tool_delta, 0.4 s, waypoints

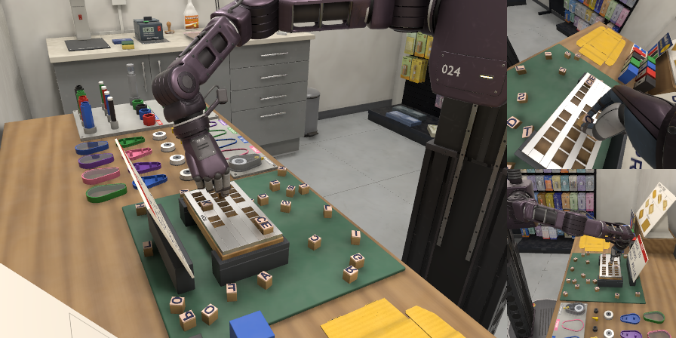R -61 377 649, 9 94 33, 46 26 -85, 4, tips 13 29 104, 13 52 105, 6 38 53, -9 36 47, -18 35 43. Base. Camera 491, 0 46 89, 100 0 0

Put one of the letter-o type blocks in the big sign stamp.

R500500507495488503496t502513496i502488496r500500500l500500500 B500500500
